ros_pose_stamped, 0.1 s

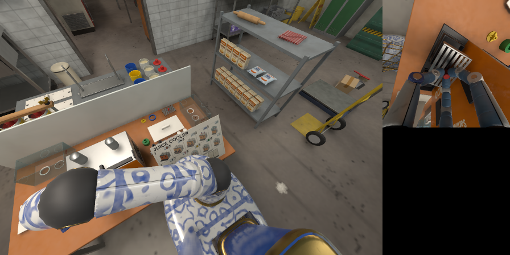R 274 471 137, 23 -9 -97, 97 3 22, 8, tips 0 -13 146, 11 6 146, -10 5 147. Base. Camera 1 117 878, 47 -27 -84, -49 -87 0
pose: {position: {x: 0.2740, y: 0.4711, z: 0.1368}, orientation: {x: 0.695, y: 0.708, z: 0.048, w: 0.112}}
gripper: {position: 0.0079}
thumb: {thumb_x: 0.0000, thumb_y: -0.0125, thumb_z: 0.1464}
index: {index_x: 0.0106, index_y: 0.0060, index_z: 0.1460}
middle: {middle_x: -0.0097, middle_y: 0.0055, middle_z: 0.1467}
base: {forward: 0.0000, left: 0.0000, turn_left: 0.000}

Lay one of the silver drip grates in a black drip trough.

pose: {position: {x: 0.2742, y: 0.4708, z: 0.1309}, orientation: {x: 0.695, y: 0.709, z: 0.049, w: 0.110}}
gripper: {position: 0.0000}
thumb: {thumb_x: 0.0000, thumb_y: -0.0039, thumb_z: 0.1424}
index: {index_x: 0.0014, index_y: 0.0009, index_z: 0.1409}
middle: {middle_x: 0.0006, middle_y: -0.0007, middle_z: 0.1405}
